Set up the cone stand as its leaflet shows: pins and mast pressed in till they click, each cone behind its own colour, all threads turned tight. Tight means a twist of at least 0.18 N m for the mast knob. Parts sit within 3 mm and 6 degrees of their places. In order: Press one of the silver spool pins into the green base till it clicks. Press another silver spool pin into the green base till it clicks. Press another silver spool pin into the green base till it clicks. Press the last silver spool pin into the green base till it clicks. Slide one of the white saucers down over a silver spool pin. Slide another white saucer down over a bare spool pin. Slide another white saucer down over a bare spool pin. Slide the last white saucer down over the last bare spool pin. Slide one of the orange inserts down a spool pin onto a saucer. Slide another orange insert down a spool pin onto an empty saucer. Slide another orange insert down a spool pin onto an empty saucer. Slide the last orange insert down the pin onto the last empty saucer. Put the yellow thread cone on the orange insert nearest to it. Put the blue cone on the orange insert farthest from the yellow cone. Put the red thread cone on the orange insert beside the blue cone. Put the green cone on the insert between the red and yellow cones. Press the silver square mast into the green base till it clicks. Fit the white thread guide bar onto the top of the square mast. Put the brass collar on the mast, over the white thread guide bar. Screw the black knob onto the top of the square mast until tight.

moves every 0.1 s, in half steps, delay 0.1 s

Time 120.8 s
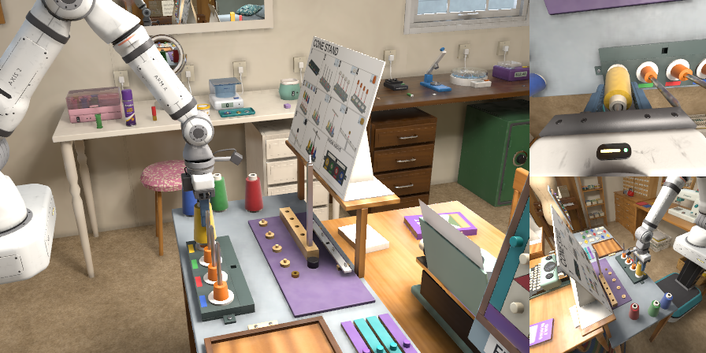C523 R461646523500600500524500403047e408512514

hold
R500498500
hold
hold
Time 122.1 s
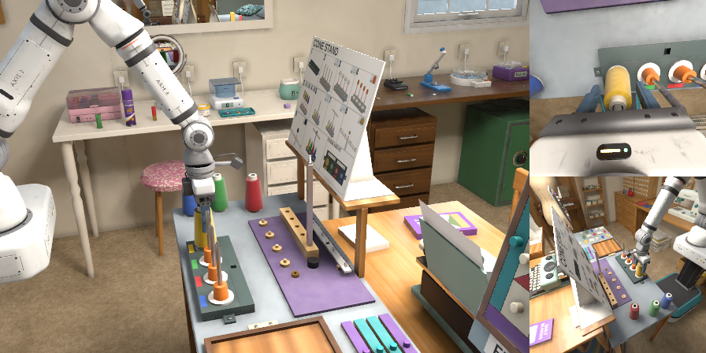C523 R461647523499600500524500403066e409513514

R498414498
R498402498
R497416507
R495446522
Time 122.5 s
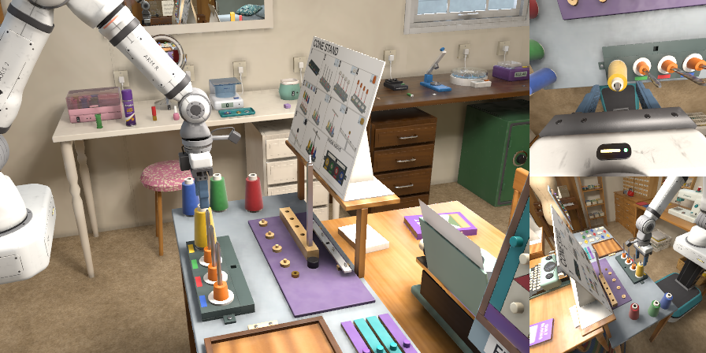C523 R461629523500600500524500403066e399506512

R488474546
R480490574
R473502592
R471512601
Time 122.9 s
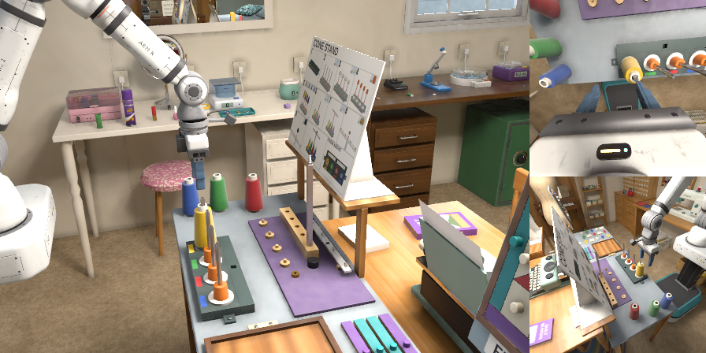C523 R458624535500600500524500403066e393503515

R470518603
R470520603
R469522601
R469524601502500500500
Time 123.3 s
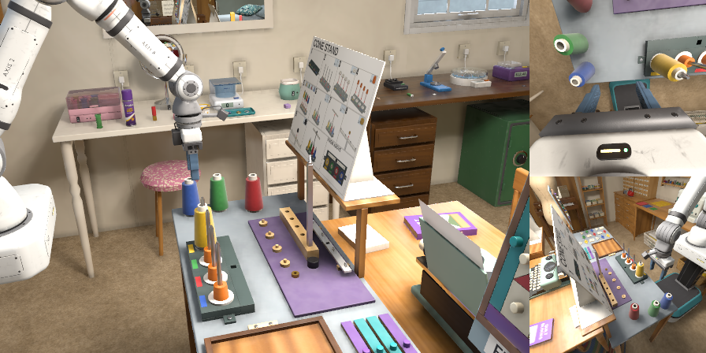C523 R452628557500600499524499403066e393505525

R472528596
R474534584
R481536564
R490536537
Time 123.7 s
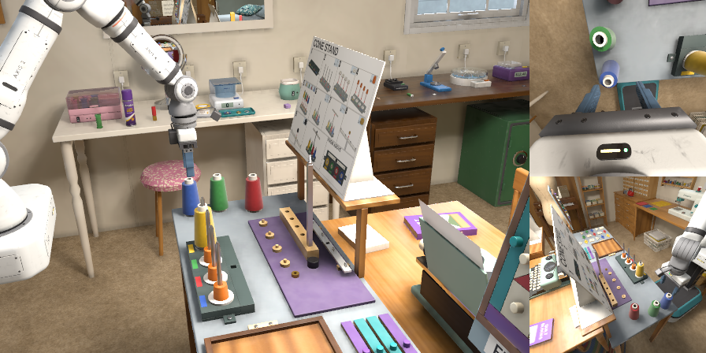C523 R446634577500600500524500403066e394510537

R495526515
R499512504
hold
hold
